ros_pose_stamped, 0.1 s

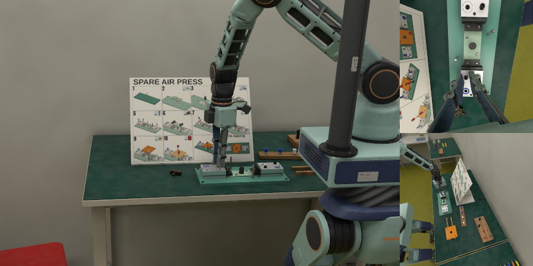R 324 337 59, 0 0 -100, -96 -29 0, 16. Base. Camera -1107 630 649, 93 -15 -33, -15 -99 3
pose: {position: {x: 0.3236, y: 0.3372, z: 0.0585}, orientation: {x: -0.802, y: 0.598, z: 0.000, w: 0.001}}
gripper: {position: 0.0157}
base: {forward: 0.0000, left: 0.0000, turn_left: 0.000}

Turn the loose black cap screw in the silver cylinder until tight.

pose: {position: {x: 0.3236, y: 0.3371, z: 0.0596}, orientation: {x: -0.924, y: 0.381, z: 0.001, w: 0.001}}
base: {forward: 0.0000, left: -0.0001, turn_left: 0.000}
